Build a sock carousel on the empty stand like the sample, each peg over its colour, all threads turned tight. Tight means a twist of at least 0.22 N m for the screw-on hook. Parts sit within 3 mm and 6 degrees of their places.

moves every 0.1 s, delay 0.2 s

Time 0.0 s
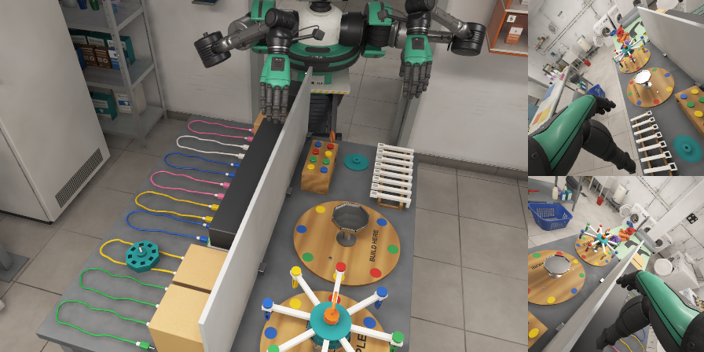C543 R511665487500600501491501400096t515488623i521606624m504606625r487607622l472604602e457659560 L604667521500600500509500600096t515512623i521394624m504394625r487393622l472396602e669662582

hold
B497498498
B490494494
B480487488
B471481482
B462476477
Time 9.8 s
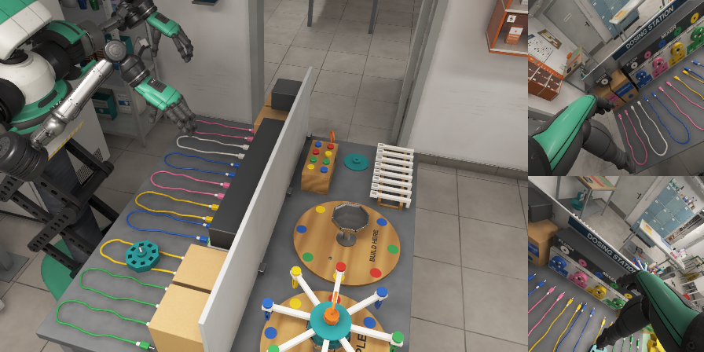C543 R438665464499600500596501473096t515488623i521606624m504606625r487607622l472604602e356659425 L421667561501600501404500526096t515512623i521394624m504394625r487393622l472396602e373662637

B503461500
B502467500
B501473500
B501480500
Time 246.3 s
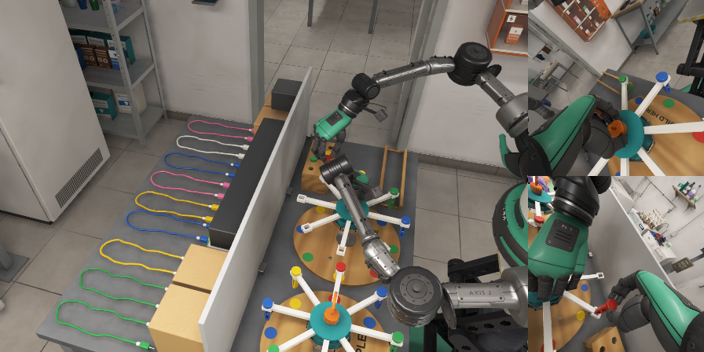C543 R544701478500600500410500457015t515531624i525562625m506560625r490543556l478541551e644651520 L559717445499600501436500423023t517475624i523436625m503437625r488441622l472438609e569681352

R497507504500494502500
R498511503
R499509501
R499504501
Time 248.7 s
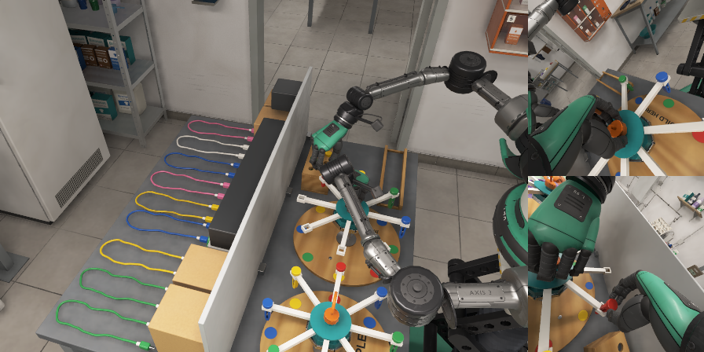C543 R544713479498600496415496448015t515531624i523562625m506560625r490543556l478541551e644658521 L559717445499600501436500423023t517475624i523436625m503437625r488441622l472438609e569681352

R500525501t501524492m500490496e499504500
R499523501
R499518501
hold
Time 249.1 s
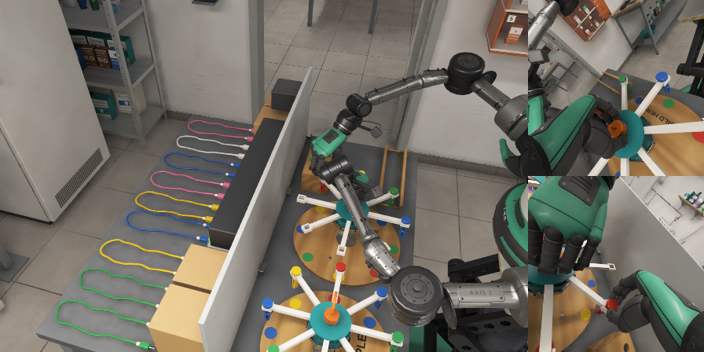C543 R544720478497600495415496448015t514530624i523562625m506559625r490543556l478541551e643659521 L559717445499600501436500423023t517475624i523436625m503437625r488441622l472438609e569681352

hold
R500510501500509499500
R500510500500517499500
R500510500500514499500
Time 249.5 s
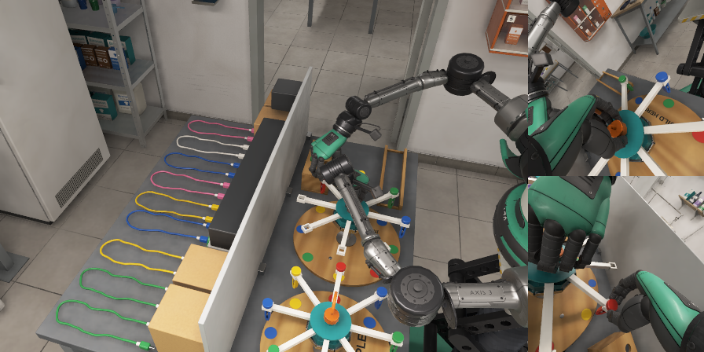C543 R543721478497600496414495449015t514530624i523561625m506559625r490543556l478541551e643660521 L559717445499600501436500423023t517475624i523436625m503437625r488441622l472438609e569681352

R499510500t506525492
hold
hold
R500506501500500498500t506519494i499491496m499492497 L499505499t501470490i498516495m501506498
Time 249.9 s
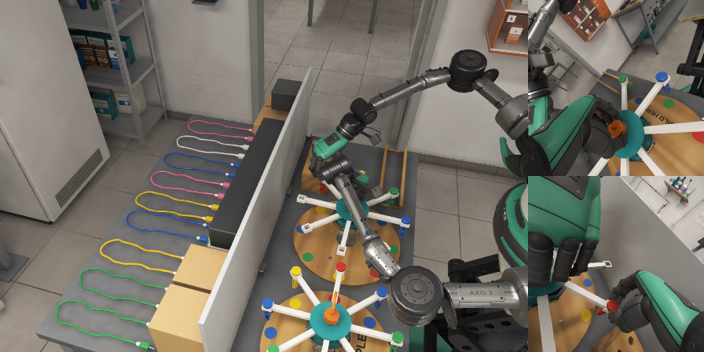C543 R544720478496600496407495463015t511530624i523560625m507560625r490543556l478541551e644657521 L559717445499600501436500423023t517475624i523436625m503437625r488441622l472438609e569681352

R500502501t502507499i500497499m500497499 L499496499t500489497i499506498m500502499
Rt500499500i500501500m500501500 L500494500t500501500i501500500m500500499r500499500l500499500
R500500501t500499500i499501500 Lt500502500i501500500m500500499r500498500l500498500
R501492501t500498500i499502500m500502500 L501495499t500502500i500499500m500499500r500497500l500497500
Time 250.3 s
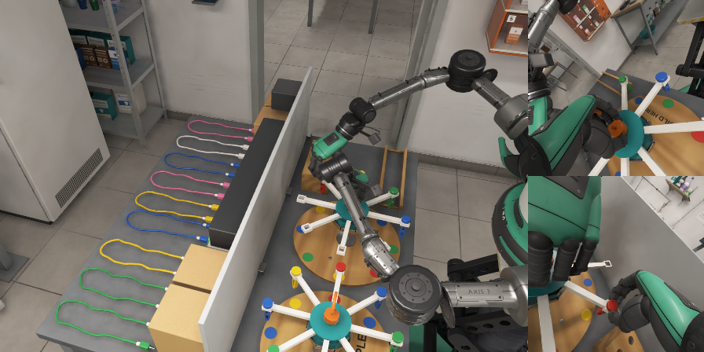C543 R543721478498600496407496463017t511529624i523561625m506561625r490543556l478541551e644657521 L559716445499600499436499423026t517475624i522434626m503435625r488440622l472438609e568680352

R501483504t500498500i499502500m500502500 L500496499501499500500t500502500i500498500m500498500r500497500l500497500
R499482517500502500500t500495500i500506500m500507500r500499501l500499501 L500498500500489500500t500504500i499495499m500495500r500493500l500493500
R498489531500504499500t502496500i501506500m500507500r500500503e508498502 L500500500500477500500t499507500i499490499m500488500r500487500l500488500
R497501543501507499500t503497500i501505500m500506500r500498506l501498505e506500503 L500501499500462500500t498505500i499492500m500491500r500487500l500488500e500495470
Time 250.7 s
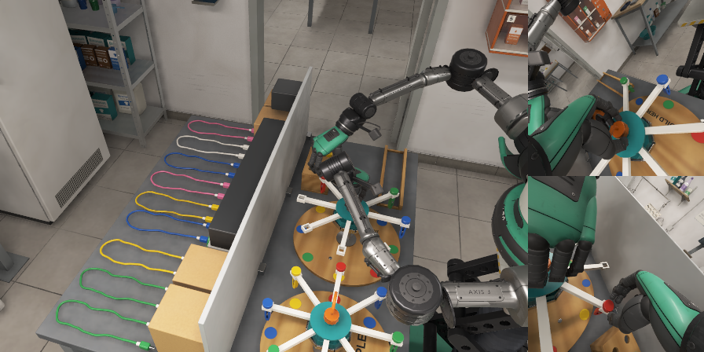C543 R543715481498600496407497464023t511526624i522565625m506564625r490543556l478541551e645656521 L559714445499600500441499420031t517478624i523432626m503433625r488436622l472434609e568680351

R496512548502510498500r500499503l501499504 L500501499500452500500l501492500
R497519547502510498500t502500500r500497504 L501500500500448499500t499500500i499499500m501499500
R497523544501510498500r500499505l500500502 L502501500500449499500e501496487
R497524540501509498500 L501501500500448500500
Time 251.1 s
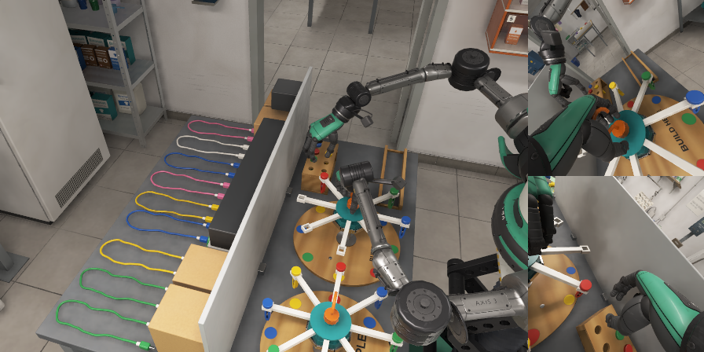C543 R542717498500600498404499474031t514523624i523569625m506570625r490541561l478539555e647657522 L558715445499600499489499401045t515483624i522424626m503424625r488424622l472422609e569678342

R497524534501507499500r500500502l500500502 L500501501500446500500
R498520524501505500500r500500501 L500500501500444500500
R499517515501503500500l501500502 L500500501499444500500
R500510507 L500500500499444500500e499494543
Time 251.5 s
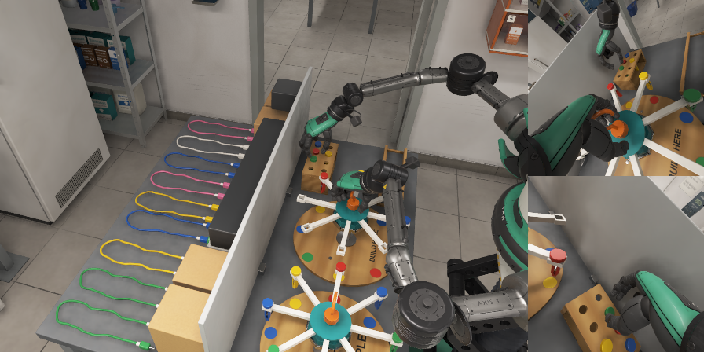C543 R541727513502600498401501485031t514523624i523570625m506570625r490540565l478539557e646661522 L559715445500600500560500420044t515483624i521424625m504424625r488423622l473422609e568676340

R500504503 L500500500499444500500
Rl500500501 L500501500499444500500e505487551
L501501500498444500500e508473551
R500500499 L500500499498443500500e512463549
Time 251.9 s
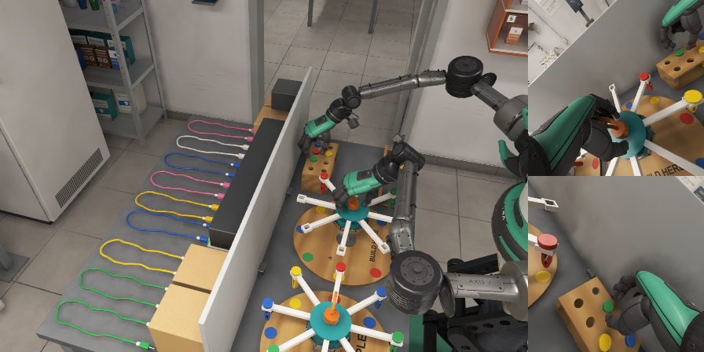C543 R541731516502600499401501486031t514523624i523570625m506570625r490540566l479539559e646663522 L559715445501600501599500487044t515483624i521424625m504424625r488423622l473422609e568674355

L501500499498444499500e517463548
L500499499498453500500e516477536
L500498500499464500500e513489526
L500499499500479500500
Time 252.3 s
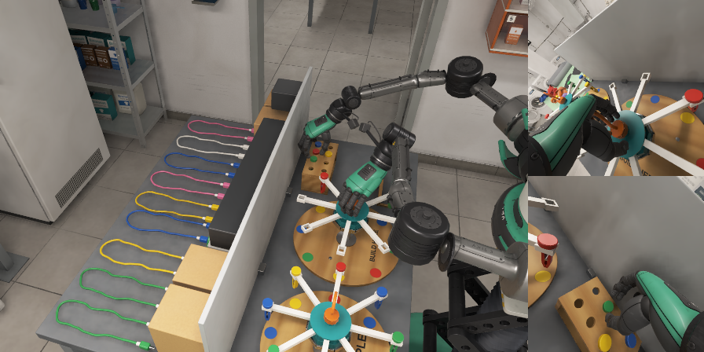C543 R540731516502600499401501486031t514523624i523570625m506570625r490540566l478539559e646663522 L559715445500600500579499561044t515483624i521424625m504424625r488423622l473422609e572662375

L500499500500492500500
hold
hold
hold
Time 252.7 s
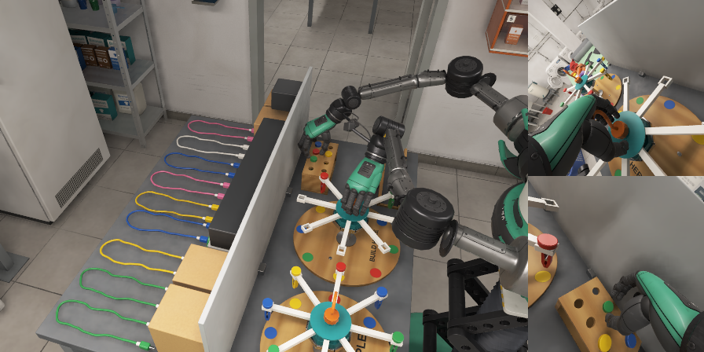C543 R540731516502600499401501486031t514523624i523570625m506570625r490540566l478539559e646663522 L559715445500600500561500579044t515483624i521424625m504424625r488423622l473422609e576659382

hold
R501500500
R502499499
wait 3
L499501499500499500500
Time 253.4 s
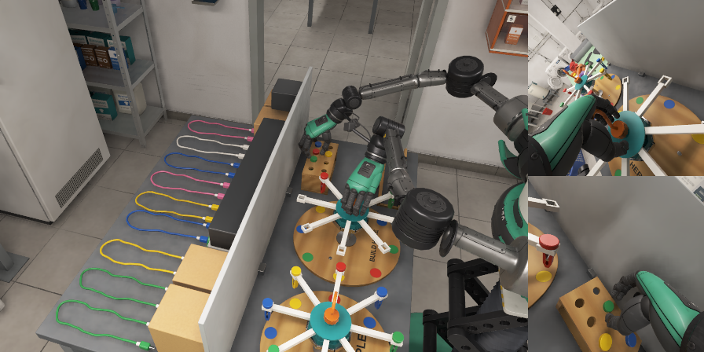C543 R541730516502600499401501486031t514523624i523570625m506570625r490540566l478539559e646663523 L559715445500600500561500579044t515483624i521424625m504424625r488423622l473422609e576659382

L499503499
L499503499500499500500
hold
hold
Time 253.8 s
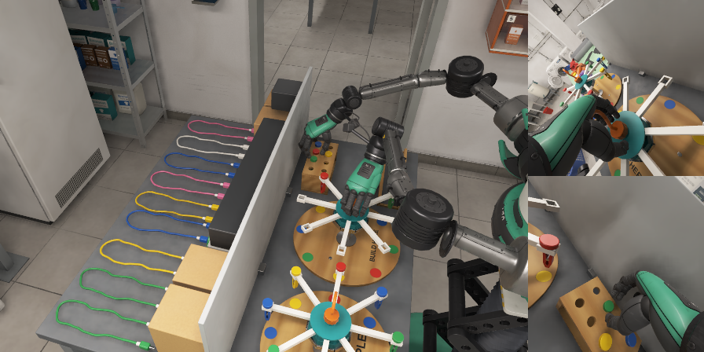C543 R541731516502600499401501486031t514523624i523570625m506570625r490540566l478539559e646663523 L558715445500600500560500580044t515483624i521424625m504424625r488423622l473422609e576660382

hold
L500501500
hold
L500501500
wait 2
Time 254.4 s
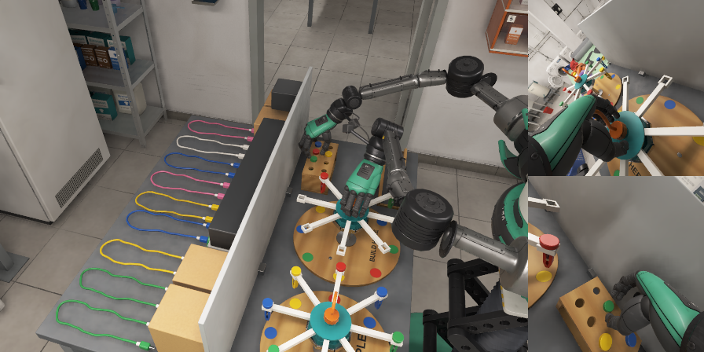C543 R541730516502600499401501486031t514523624i523570625m506570625r490540566l478539559e646663523 L558716445500600500560500580044t515483624i521424625m504424625r488423622l473422609e576660382

Lt500494500i500505500m500505500r500505500l500504500
hold
Li500505500m500505500r500505500l500504500
Lt500496500i500505500m500505500r500505500l500504500
Lt499501500i500505500m500505500r500505500l500504500
Li500505500m500505500r500505500l500504500
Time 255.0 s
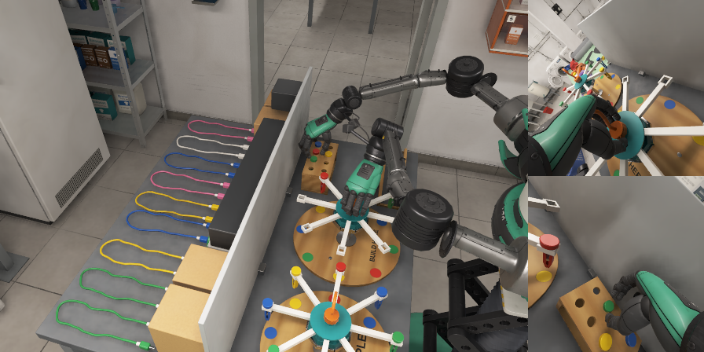C543 R541730516502600499401501486031t514523624i523570625m506570625r490540566l478539559e646663523 L558716445500600500560500580034t516478625i521429625m504429625r488428622l473426609e576660382

Li500505500m500505500r500505500l500505500
Li500505500m500505500r500505500l500505500
Li500501500m500505500r500505500l500505500
Lt501492499i500504499m500501500r500505500l500506500
